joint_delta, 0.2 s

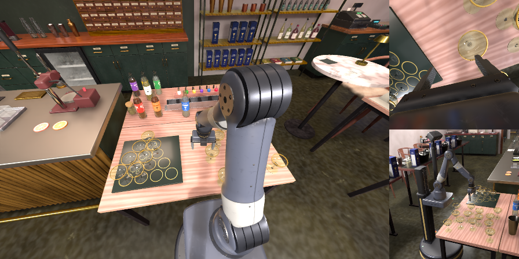R joints -8 29 105 -1 44 17, 434 47 162, 3 -1 -100, -14 -99 1, 98. Torso joints 545. Base. Head -7 48. Camera 19 144 777, 66 -8 -74, -12 -99 0

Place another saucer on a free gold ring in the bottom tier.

R568526490507493377500 B500500500
